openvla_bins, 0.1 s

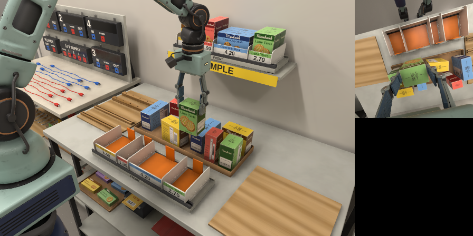R 46 -43 872, 1 85 53, -80 -31 51, 73. Base. Camera 665, -1 -85 -52

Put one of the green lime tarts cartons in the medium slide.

127 135 111 128 128 128 128 128 128 128
